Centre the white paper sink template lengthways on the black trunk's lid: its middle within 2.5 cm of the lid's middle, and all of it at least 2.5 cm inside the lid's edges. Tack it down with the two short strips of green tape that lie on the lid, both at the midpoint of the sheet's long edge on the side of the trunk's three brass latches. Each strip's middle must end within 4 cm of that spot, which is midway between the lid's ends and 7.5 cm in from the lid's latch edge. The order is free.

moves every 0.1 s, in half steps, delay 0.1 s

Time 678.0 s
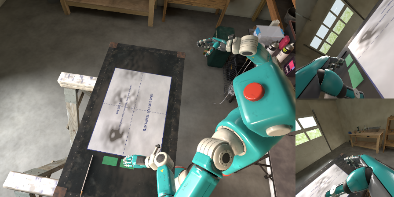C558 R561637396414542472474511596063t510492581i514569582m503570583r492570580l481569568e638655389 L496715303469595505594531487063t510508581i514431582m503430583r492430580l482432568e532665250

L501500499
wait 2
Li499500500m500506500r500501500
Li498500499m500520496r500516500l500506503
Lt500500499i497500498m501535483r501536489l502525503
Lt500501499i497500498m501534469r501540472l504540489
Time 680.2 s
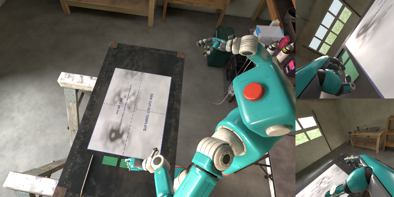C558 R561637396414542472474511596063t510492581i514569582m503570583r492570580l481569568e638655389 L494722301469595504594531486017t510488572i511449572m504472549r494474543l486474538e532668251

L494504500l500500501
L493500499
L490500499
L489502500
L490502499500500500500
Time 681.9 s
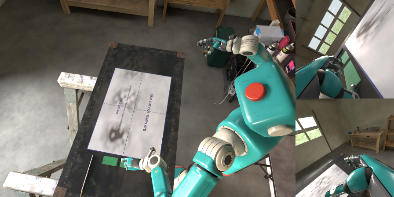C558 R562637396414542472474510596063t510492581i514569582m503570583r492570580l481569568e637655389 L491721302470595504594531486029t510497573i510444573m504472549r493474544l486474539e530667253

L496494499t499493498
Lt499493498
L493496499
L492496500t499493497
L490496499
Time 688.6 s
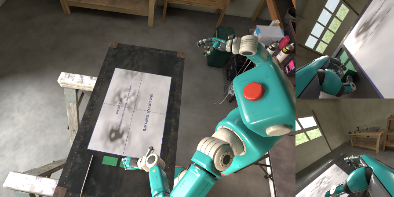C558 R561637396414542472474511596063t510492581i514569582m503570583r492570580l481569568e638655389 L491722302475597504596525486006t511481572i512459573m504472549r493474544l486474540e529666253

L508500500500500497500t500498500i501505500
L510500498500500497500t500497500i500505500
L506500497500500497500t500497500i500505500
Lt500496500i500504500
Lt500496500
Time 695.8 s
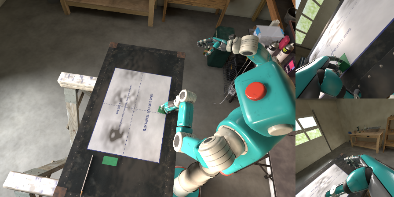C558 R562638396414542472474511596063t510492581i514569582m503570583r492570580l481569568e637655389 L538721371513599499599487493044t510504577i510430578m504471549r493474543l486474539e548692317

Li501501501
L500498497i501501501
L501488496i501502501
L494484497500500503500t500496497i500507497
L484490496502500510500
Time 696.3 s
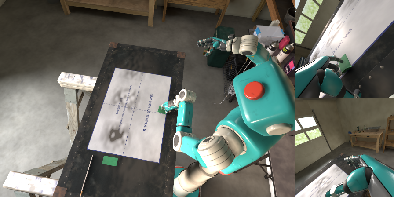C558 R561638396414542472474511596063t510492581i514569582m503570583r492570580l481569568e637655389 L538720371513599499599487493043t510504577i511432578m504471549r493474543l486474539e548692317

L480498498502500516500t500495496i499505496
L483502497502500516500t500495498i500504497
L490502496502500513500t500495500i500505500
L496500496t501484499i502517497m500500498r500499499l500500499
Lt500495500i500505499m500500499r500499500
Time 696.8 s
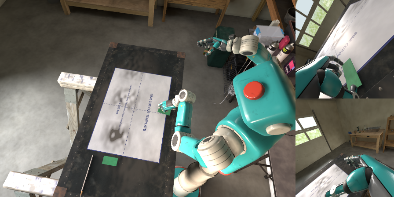C558 R562637396414542472474511596063t510492581i514569582m503570583r492570580l481569568e638655389 L534720371501600500600499493027t510494573i510444574m504471549r493474543l486474539e547692317

Lt501486497i502515494m500500498r500500499
Lt500508499i499491500m500500501r500500501l501500500
hold
hold
L497498494
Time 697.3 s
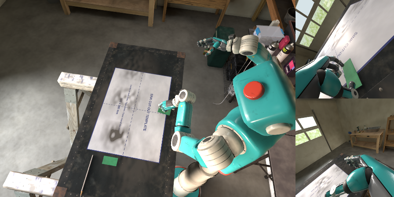C558 R562637396414542472474511596063t510492581i514569582m503570583r492570580l481569568e638655389 L534720371501600500600499493028t510495572i510443573m504471549r493473543l486474539e547692317

hold
hold
hold
L496502496500512503500t500497500i500504500
L490506496500522503500t500488499i501513498m500500499r500500499l500500499
L490508496500516503500t500495500i500505500m500500501r500500501l500500501
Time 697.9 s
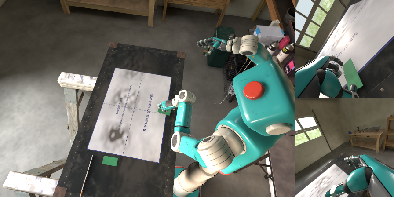C558 R562637396414542472474511596063t510492581i514569582m503570583r492570580l481569568e638655389 L533720371501600500599499490030t510496572i510442573m504471549r493473543l486474539e546692316

L493508496t500494500i501506499m499500500r500501500l500500501
L499508496t500502500i499497501m500500501r500500501l500500501
L500508497
L500508497t500502500
L500510494i500499500
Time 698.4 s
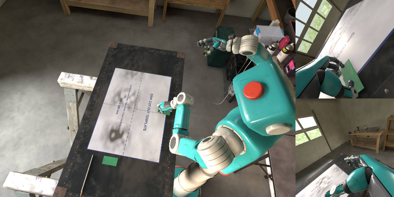C558 R562637396414542472474511596063t510492581i514569582m503570583r492570580l481569568e638655389 L532723371499600500599501483020t510490572i510448573m504471549r493474544l486474540e545692314

L500510494
L499510496
hold
Li500500501
hold
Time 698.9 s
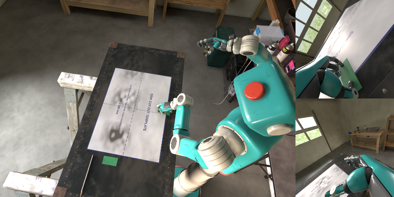C558 R562637396414542472474510596063t510492581i514569582m503570583r492570580l481569568e638655389 L532724371499600500599501483021t510490571i510447572m504471549r493473544l486474540e545692314

L499508496t500501501
Li500500502
hold
L499506496
L500494497
L497476492t499504502i499495502
L480460466503500514500t500504501
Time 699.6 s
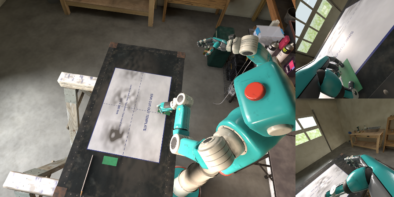C558 R561638396414542472474511596063t510492581i514569582m503570583r492570580l481569568e638655389 L531723371499600500599500483022t510492572i510447573m504471549r493473544l486474540e545692314

L464454437506500531500t500503500i500497499
L450462419506498537500t500501499e455504431
L443476412505498538500
L440486412506498539500
L439492413506498539500
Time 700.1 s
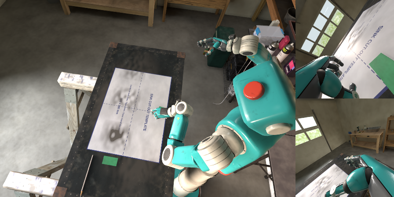C558 R562637396414542472474510596063t510492581i514569582m503570583r492570580l481569568e638655389 L519714354472596504594529484027t510495572i510444573m504471549r493473544l486474540e535693295

L440496415505498538500
L440498415505498538500e466466420
L438500415506498539500
L436502413506498534500
L435502415502498510500
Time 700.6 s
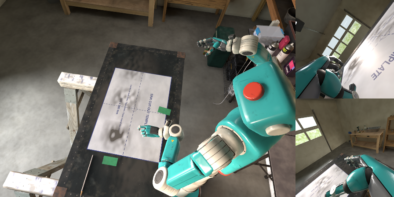C558 R561637396414542472474511596063t510492581i514569582m503570583r492570580l481569568e638655389 L502713332440580509579561488027t510495572i510444573m504471549r493473544l486474540e527684273

L433502416497498483500
L431504419494500469500
L428508422494500463500
L425514428495500462500
L430518438495498465500
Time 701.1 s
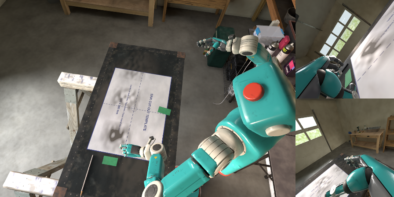C558 R561637396414542472474511596063t510492581i514569582m503570583r492570580l481569568e638655389 L483715310457590506589544487027t510495572i510444573m504471549r493473544l486474540e516659262

L457510461497498477500
L487502485
hold
hold
hold
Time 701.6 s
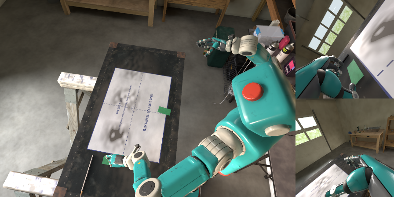C558 R561637396414542472474511596063t510492581i514569582m503570583r492570580l481569568e638655389 L475718304469595504594531487027t510495572i510444573m504471549r493473544l486474540e515654262

hold
L504498501
L507498501
L506498500
hold
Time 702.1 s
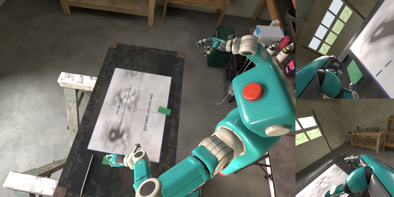C558 R561637396414542472474511596063t510492581i514569582m503570583r492570580l481569568e638655389 L475718304469595504594531487027t510495572i510444573m504471549r493473544l486474540e515654262

hold
L499510499
L496522499
L496522499
L497514500
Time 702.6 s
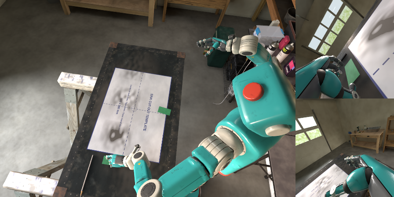C558 R561637396414542472474511596063t510492581i514569582m503570583r492570580l481569568e638655389 L474721304469595504594531487027t510495572i510444573m504471549r493473544l486474540e516657262

L496506501
L492500500
L490500499
L490500499
L492500500
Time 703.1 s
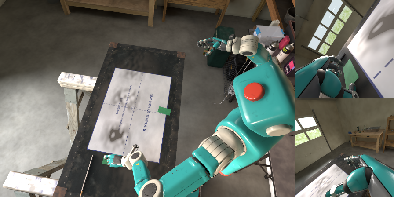C558 R561637396414542472474511596063t510492581i514569582m503570583r492570580l481569568e638655389 L472722305469595504594531487028t510495572i510444573m504471549r493473544l486474540e516660263

L493500499t501499500
hold
L496502499
hold
Lt501497500
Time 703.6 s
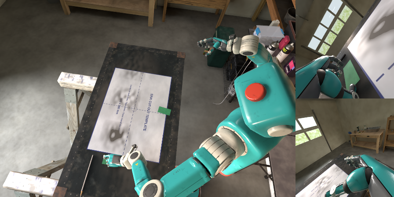C558 R562637396414542472474510596063t510492581i514569582m503570583r492570580l481569568e637655389 L471722305469595504594531487029t510496572i510444573m504471549r493473544l486474540e517661263

hold
L496500499
L493498499
L493496499t501496500
L496496499
L496496499t501494499
L496494499
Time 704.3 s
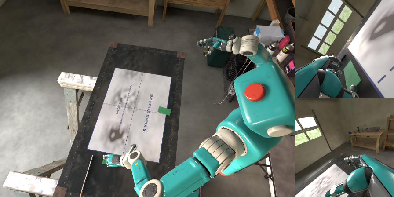C558 R562637396414542472474511596063t510492581i514569582m503570583r492570580l481569568e637655389 L471721305470595504594531487030t510497573i510444573m504471549r493473544l486474540e516660263

Lt501493498
L496494499
L496494499t501492497
L494494500
L492496500
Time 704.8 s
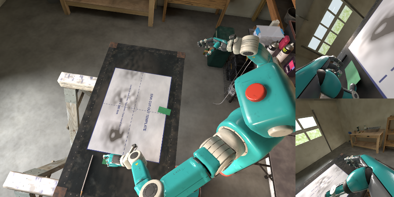C558 R562637396414542472474510596063t510492581i514569582m503570583r492570580l481569568e637655389 L472720305469595504594531487027t510494572i510444573m504471549r493473544l486474540e516659263

L489496500t502495497
hold
L487500502t502496498
L487502502t502497499
L486502503t502498499
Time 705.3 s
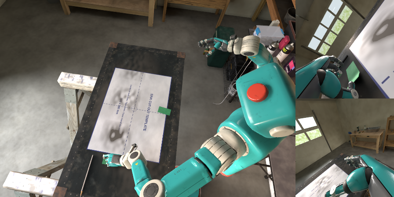C558 R563637395414542472474510596063t510492581i514569582m503570583r492570580l481569568e637655389 L471719304470595504594531487025t510492571i510444573m504471549r493473544l486474540e516659263

hold
L486504500t502499500
L487506502
Lt502499500
Lt503499500
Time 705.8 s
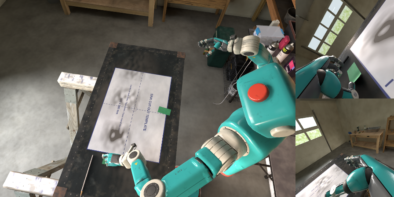C558 R562637396414542472474510596063t510492581i514569582m503570583r492570580l481569568e637655389 L471718305470595504594531487026t510493571i510444573m504471549r493473544l486474540e516658263

L489508500
Lt503499500
Lt503499500
L489508503
L487508502t502498500
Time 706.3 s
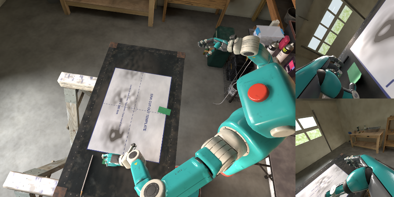C558 R562637395414542472474510596063t510492581i514569582m503570583r492570580l481569568e636655389 L470718305470595504594530487028t510496572i510444573m504471549r493473544l486474540e516659263

hold
hold
Lt502495499
hold
Lt502494499
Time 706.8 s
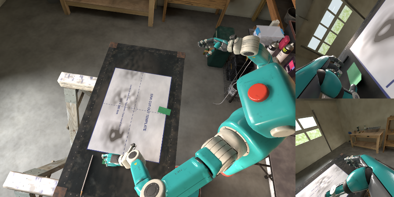C558 R562637396414542472474510596063t510492581i514569582m503570583r492570580l481569568e636655389 L470719305470595504594530487030t511497572i510444573m504471549r493473544l486474540e516659263

Lt503494499
L487506502
L486506503t503494499
Lt503494499
L483506503t503493499
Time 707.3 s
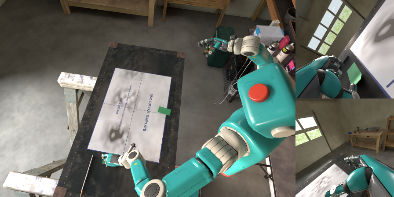C558 R563637395414542472474510596063t510492581i514569582m503570583r492570580l481569568e636655389 L470718304470595504594530487028t511496572i510444573m504471549r493473544l486474540e516659263

hold
hold
hold
hold
L500510500t502505502
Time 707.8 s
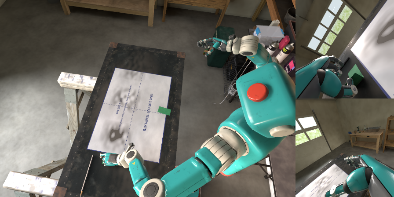C558 R561638396414542472474511596063t510492581i514569582m503570583r492570580l481569568e636655389 L468719305470595504594530487020t513488571i510444573m504471549r493473544l486474540e515659263

Lt497505501
Lt496505501
L508496497
hold
L500502500
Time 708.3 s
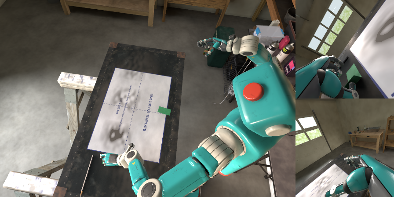C558 R562637396414542472474510596063t510492581i514569582m503570583r492570580l481569568e638655389 L468720305469595504594531487026t510494572i510444573m504471549r493473544l486474540e516659263

hold
hold
L503498497
hold
hold
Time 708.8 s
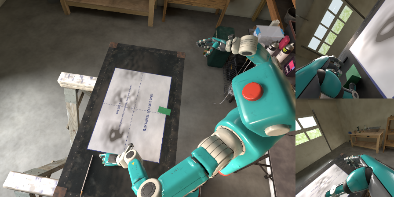C558 R561637396414542472474511596063t510492581i514569582m503570583r492570580l481569568e638655389 L468720305469595504594531487027t510494572i510444573m504471549r493473544l486474540e516660263

L508498497499500499500t500498500i500501500
L511498497500500497500t501493500i501508499m500500499r500500499l500500499
L510498498500500497500t500497500i500505500
L507500498500500497500t500497500i500505500
L507502498500500497500t500499500i500504501
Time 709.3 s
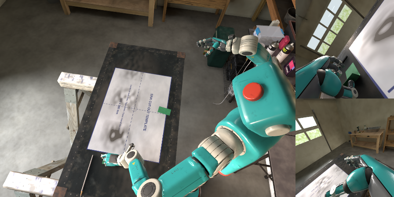C558 R561637396414542472474511596063t510492581i514569582m503570583r492570580l481569568e638655389 L469720305471596504595529487020t510490572i510449572m504471549r493473543l486474539e516659263

L507502498500500497500t501493500i501505500r500500501l500500501
L507500498500500497500i501505500m500500501
L507500498500500497500t500495499i501508498m500500499r499500500l501500500
L508502497499500496500t500499500i500504500m500500501r499500500
L508502497t500493500i500504500r500500499
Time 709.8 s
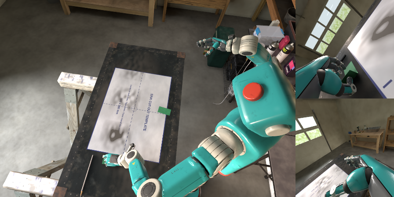C558 R561637396414542472474511596063t510492581i514569582m503570583r492570580l481569568e638655389 L470721305474596504596526487010t511483572i511457572m504471548r493473544l486474539e516659263

L508500497500500497500t500498500i500501500m500500501r501500500
L508500497500500497500t501491496i502510495m500500498r501500499l500500499
L510500498500500497500t501498500i501504501m500500499r500500501l500500501
L510500498500500497500t500498501i500503502m500499500l500500501
Lt500500502i500501503m500500501r500500501l500500501
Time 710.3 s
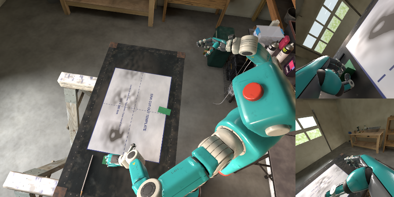C558 R561637396414542472474511596063t510492581i514569582m503570583r492570580l481569568e638655389 L472722305477597503596523487000t511477571i512463573m504471548r493474544l486475539e516658263

Lt500498501i500504500
Lt500496500
Lt500495500
L504496499
L503492497t501494497i501506497r500500499
